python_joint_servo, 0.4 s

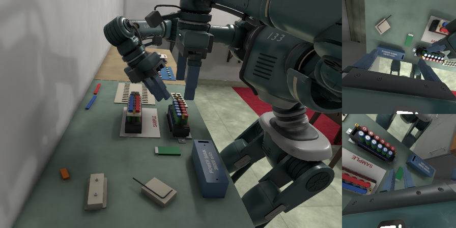R joints 92 0 -89 59 -54 106 17, 410 49 153, -60 8 -80, -56 67 49, 22. L joints 119 47 -95 114 -66 97 -112, 378 175 240, 0 0 -100, 0 -100 0, 110. Torso joints 324. Base. Camera 488 665 417, -16 -87 -46, -99 12 11
right.servo_j([1.601, 0.007, -1.551, 1.021, -0.944, 1.851, 0.300])
right.gripper.move(0.022)
left.servo_j([2.071, 0.824, -1.659, 1.997, -1.147, 1.685, -1.959])
left.gripper.move(0.110)
torso.move(0.324)
base.move(0.000, 0.000, 0.000)

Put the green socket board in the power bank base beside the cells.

right.servo_j([1.606, -0.107, -1.525, 0.947, -1.064, 1.840, 0.765])
left.servo_j([2.066, 0.826, -1.662, 2.002, -1.152, 1.679, -1.957])
torso.move(0.327)
